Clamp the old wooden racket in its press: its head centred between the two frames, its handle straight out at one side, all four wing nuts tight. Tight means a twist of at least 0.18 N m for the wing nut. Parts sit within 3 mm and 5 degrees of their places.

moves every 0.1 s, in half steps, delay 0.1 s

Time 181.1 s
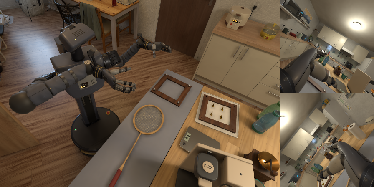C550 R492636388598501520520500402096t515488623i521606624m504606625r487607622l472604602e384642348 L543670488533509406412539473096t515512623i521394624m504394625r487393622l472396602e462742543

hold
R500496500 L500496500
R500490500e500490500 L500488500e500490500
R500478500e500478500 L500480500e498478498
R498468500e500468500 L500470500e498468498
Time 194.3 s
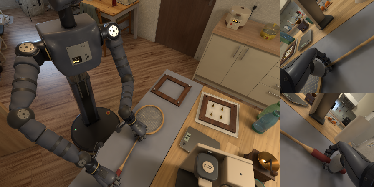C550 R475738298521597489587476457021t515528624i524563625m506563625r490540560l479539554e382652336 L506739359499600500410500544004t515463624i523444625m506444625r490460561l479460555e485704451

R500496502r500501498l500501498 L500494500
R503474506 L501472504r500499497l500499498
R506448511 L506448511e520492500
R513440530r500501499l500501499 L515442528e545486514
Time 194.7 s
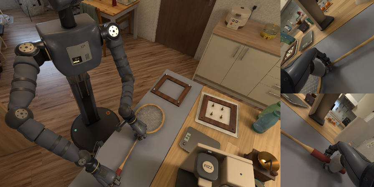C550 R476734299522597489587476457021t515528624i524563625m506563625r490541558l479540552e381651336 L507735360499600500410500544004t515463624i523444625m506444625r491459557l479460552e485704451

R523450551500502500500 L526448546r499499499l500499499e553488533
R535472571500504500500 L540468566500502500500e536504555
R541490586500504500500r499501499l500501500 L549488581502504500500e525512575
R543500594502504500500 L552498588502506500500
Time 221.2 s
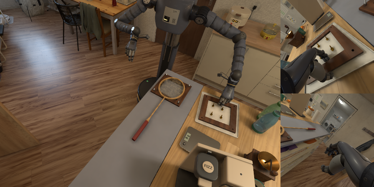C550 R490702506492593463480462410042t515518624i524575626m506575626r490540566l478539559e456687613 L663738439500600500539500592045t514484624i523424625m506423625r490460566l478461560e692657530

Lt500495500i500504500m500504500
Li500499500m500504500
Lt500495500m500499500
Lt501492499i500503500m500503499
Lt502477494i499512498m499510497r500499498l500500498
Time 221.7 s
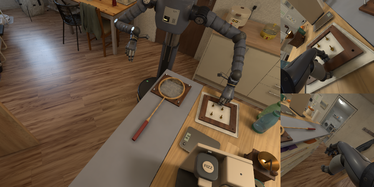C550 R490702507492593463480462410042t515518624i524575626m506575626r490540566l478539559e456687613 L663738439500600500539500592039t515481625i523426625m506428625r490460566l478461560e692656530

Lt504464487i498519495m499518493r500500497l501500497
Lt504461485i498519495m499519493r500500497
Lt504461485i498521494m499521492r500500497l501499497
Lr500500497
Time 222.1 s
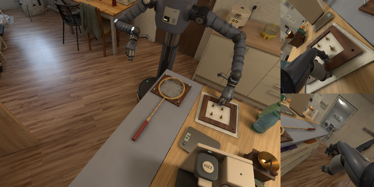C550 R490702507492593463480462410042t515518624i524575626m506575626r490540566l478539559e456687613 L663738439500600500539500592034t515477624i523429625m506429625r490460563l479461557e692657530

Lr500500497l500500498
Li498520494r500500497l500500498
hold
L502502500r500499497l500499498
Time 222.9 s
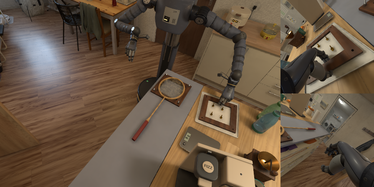C550 R490702506492593463480462410042t515518624i524575626m506575626r490540566l478539559e456687613 L663738439500600500539500592034t514478624i523429625m505429625r490459557l478459552e692656530

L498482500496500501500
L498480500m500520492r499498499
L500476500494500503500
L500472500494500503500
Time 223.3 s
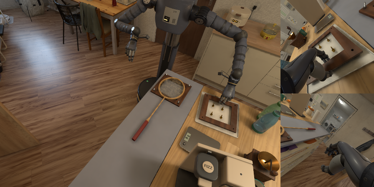C550 R490702506492593463480462410042t515518624i524575626m506575626r490540566l478539559e456687613 L663734439500600498539502592034t514477624i523429625m506428625r490457556l478458551e693654531

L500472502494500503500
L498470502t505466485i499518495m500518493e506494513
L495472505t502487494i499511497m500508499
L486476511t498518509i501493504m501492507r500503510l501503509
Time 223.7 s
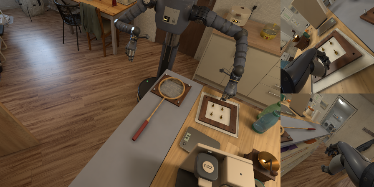C550 R490702506492593463480462410042t515518624i524575626m506575626r490540566l478539559e456687613 L663728439498600495539506592000t517449615i523443622m506447619r490457556l478458550e695653534

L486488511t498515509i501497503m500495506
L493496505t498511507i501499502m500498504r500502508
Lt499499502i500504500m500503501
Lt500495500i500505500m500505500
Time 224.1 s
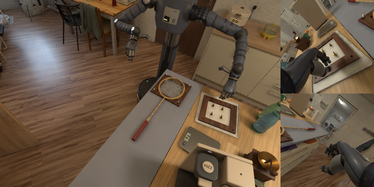C550 R490702506492593463480462410042t515518624i524575626m506575626r490540566l478539559e456687613 L661725441498600495539505592006t515463625i524440625m506443625r490460565l479461559e695653536

Lt500507500i500496500m500493500
L500500498t500517500i500486500m500484500
L502500498t500523500i500482500m500480500
L503502495502500500500i500486500m500485500
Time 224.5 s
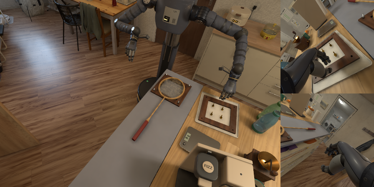C550 R490702506492593463480462410042t515518624i524575626m506575626r490540566l478539559e456687613 L661725441498600495539505592023t515471625i524433625m506434625r490460566l479461559e695653536

L503504493504500497500
L503504493
L503506493504500499500
L503506493504500499500
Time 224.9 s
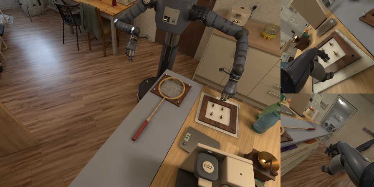C550 R490702506492593463480462410042t515518624i524575626m506575626r490540566l478539559e456687613 L661726439499600497539503592046t515484625i524423625m506423625r490460566l479461559e695651534

L503504493
L503504495502500500500
L503502495
L502500498502500498500
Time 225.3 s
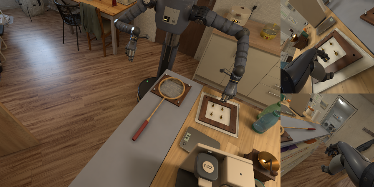C550 R490702506492593463480462410042t515518624i524575626m506575626r490540566l478539559e456687613 L662727438499600499539501592046t515484625i524423625m506423625r490460566l479461559e694649530

L500500498
hold
L500500500
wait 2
L502528500502500500500
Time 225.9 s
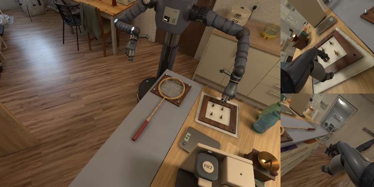C550 R490702506492593463480462410042t515518624i524575626m506575626r490540566l478539559e456687613 L662728438500600500539500592046t515484625i524423625m506423625r490460566l479461559e694648529

L504552499
L504548497502498500500
L500538500
L500522502500500500500
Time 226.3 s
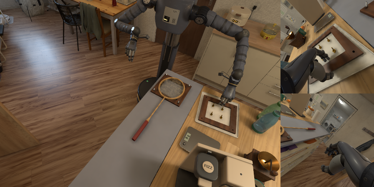C550 R490702506492593463480462410042t515518624i524575626m506575626r490540566l478539559e456687613 L663736438500600502539498592046t515484625i524423625m506423625r490460566l479461559e692651526

hold
Li500499500
hold
Lt500494500i500504500m500504500
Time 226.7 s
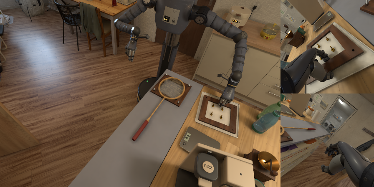C550 R490702507492593463480462410042t515518624i524575626m506575626r490540566l478539559e456687613 L663738438500600501539499592046t515484625i523423625m506423625r490460566l479461559e691654527

Li500504500m500504500
Lt500494500i500505500m500505500
Lt500501500i500505500m500505500
Lt500501500i500505500m500499500
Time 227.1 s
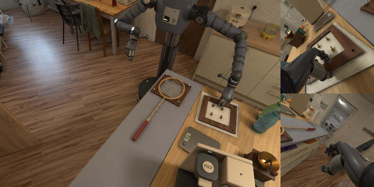C550 R490702507492593463480462410042t515518624i524575626m506575626r490540566l478539559e456687613 L662738437500600501539499592039t515480625i524426625m506427625r490460566l479461559e691654527

Lt501492498i500503499m500503499
Lt502475494i499509498m500509497r500500498l500499498
Lt504462487i498516496m500517494r500500497l501500497
Lt504460485i498520495m499519493l501500497
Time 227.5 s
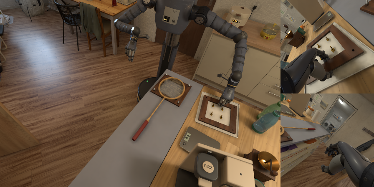C550 R490702506492593463480462410042t515518624i524575626m506575626r490540566l478539559e456687613 L662738437500600501539499592036t515478624i524428625m506428625r490460565l479461559e691654527

Lt504461484i498521494m499520492r500500497l501499498
Lm499521492r500500497l501500498
Ll500500498
Lr500499497l500500498
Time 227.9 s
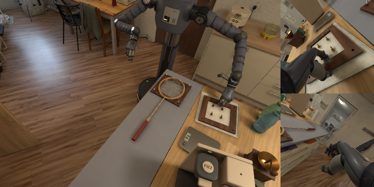C550 R490702506492593463480462410042t515518624i524575626m506575626r490540566l478539559e456687613 L662738437500600501539499592034t515476624i524428625m506428625r490460561l479460555e691654527

hold
Lr500499497l500499498
L501502504
L501500504
L502498502500500500500r500499499l500499499
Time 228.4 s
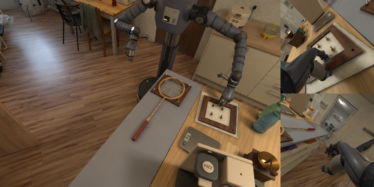C550 R490702506492593463480462410042t515518624i524575626m506575626r490540566l478539559e456687613 L662738437500600501539499592034t515476624i524428625m506428625r490459558l478459552e691654527

L502494502
L500492502
L498490500498500500500r500499499
L498490500
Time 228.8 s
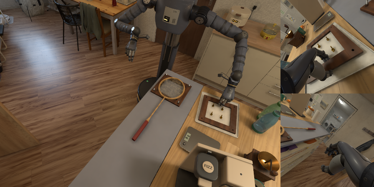C550 R490702506492593463480462410042t515518624i524575626m506575626r490540566l478539559e456687613 L663738438500600501539499592034t515476624i524428625m506428625r490458557l478459552e692652527

L500490500
L500490498
L500492500498500500500
hold
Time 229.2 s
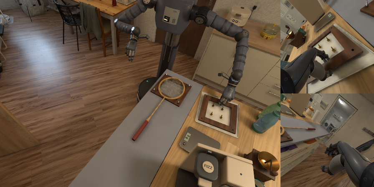C550 R490702506492593463480462410042t515518624i524575626m506575626r490540566l478539559e456687613 L663736438500600501539499592033t515476624i524427625m506427625r490457556l478458551e692650527

L498494500
hold
L500498498496500501500
hold
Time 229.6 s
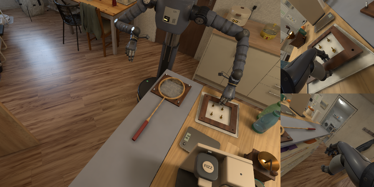C550 R490702506492593463480462410042t515518624i524575626m506575626r490540566l478539559e456687613 L663735438500600501539499592033t515476624i524427625m506427625r490457556l478458551e692649527

hold
L498496500
L498492500496500503500
L500490500
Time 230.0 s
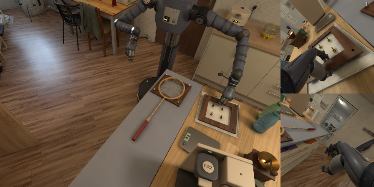C550 R490702506492593463480462410042t515518624i524575626m506575626r490540566l478539559e456687613 L663735438500600500539500592033t515476624i524427625m506427625r490457556l478458551e692649527

L500488500
L498484500496500501500e504484501
L498482500494500503500e504486501
L498482500t504463485m499522491l500500499e504496510
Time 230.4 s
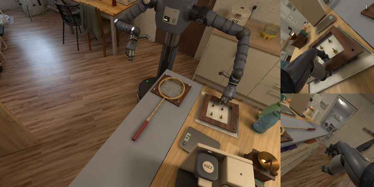C550 R490702506492593463480463410042t515518624i524575626m506575626r490540566l478539559e456687613 L663733438499600498539502592033t515476624i524427625m506427625r490457556l478458551e693646527

L500478500494502501500
L500478502
L500480502496500503500
L500478500
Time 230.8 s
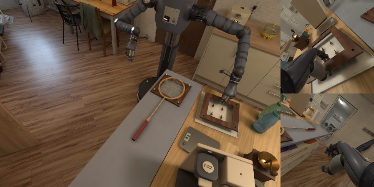C550 R490702506492593463480462410042t515518624i524575626m506575626r490540566l478539559e457687613 L663729438498600496539504592033t515476624i524427625m506427625r490457556l478458551e694646530

L498480500
L498482500
L500486500
L500490502
